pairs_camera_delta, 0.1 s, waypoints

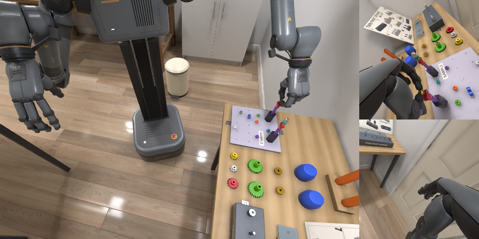R -348 -29 474, 2 58 81, 21 79 -57, 96, tips 17 -13 122, 29 106 123, 6 107 125, -18 107 121. L 400 -69 656, 5 52 85, -6 -85 52, 1, tips 17 -33 108, 25 -55 109, 6 -45 63, -14 -42 57. Base. Camera 639, -2 -58 -81

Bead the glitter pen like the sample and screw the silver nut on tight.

R: position x=+0 y=+0 z=+0 | L: position x=+0 y=+5 z=+6 rotation rx=-0.2 ry=-0.2 rz=+0.1 grip=-1 thumb thumb_x=+2 thumb_y=-7 thumb_z=-3 index index_x=+0 index_y=+6 index_z=-3 middle middle_x=+0 middle_y=+0 middle_z=+1 ring ring_x=+0 ring_y=+0 ring_z=+0
